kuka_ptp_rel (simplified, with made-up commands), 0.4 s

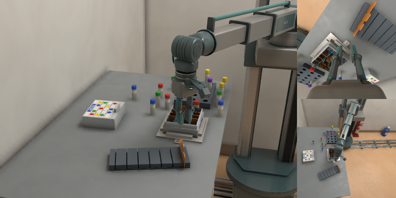R joints 25 93 209 215 0 -93 -73, 849 -372 106, 0 0 -100, 74 -67 0, 22. Torso joints 642. Base. Camera 1866 -237 635, -88 -22 -41, -24 97 0

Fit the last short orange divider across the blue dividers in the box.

PTP_REL {A1 -1.77, A2 -0.48, A3 23.8, A4 23.7, A5 0.17, A6 0.62, A7 23.12}
